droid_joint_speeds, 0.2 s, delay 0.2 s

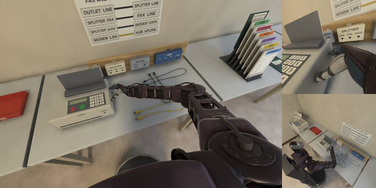R joints 51 31 -87 76 8 -4 123, 558 14 79, 2 84 -54, 100 -2 0, 81, tips 19 -8 104, 17 83 106, 4 89 106, -11 90 102, -23 88 86. Torso joints 685. Base. Head -19 55. Camera 118 -31 655, 54 -18 -82, -32 -95 -1

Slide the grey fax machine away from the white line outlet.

[0.00, -0.18, 0.02, -0.09, 0.01, -0.10, -0.03, 0.11, -0.007, -0.002, -0.003, -0.002, 0.011, -0.005, 0.000, 0.000, 0.000, 0.000, 0.000, 0.000, 0.000, 0.000, 0.000, 0.000, 0.000, 0.000, 0.00, 0.00, 0.00]
